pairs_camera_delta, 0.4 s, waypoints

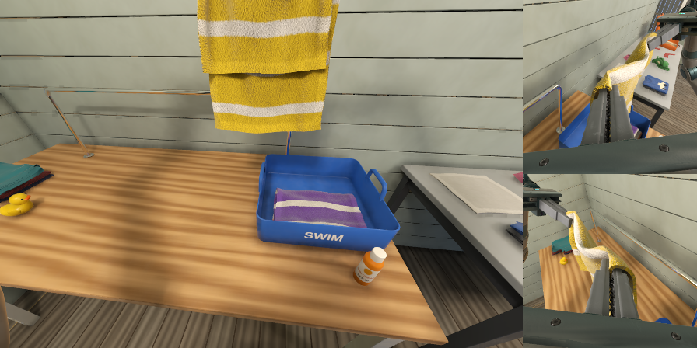R 114 -373 301, -83 2 56, 54 -19 82, 3. L -120 -385 318, 90 13 42, 38 24 -89, 3. Base. Head 6 36. Camera 506, 0 -81 -59

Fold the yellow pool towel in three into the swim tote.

R: position x=+60 y=+46 z=-29 rotation rx=-11.3 ry=-1.7 rz=+3.3 grip=-3 | L: position x=+60 y=+46 z=-29 rotation rx=-11.3 ry=+0.0 rz=-1.6 grip=-2 | base forward=+0 left=-1 turn_left=+0.0 | head pan=-0.1 tilt=+0.1
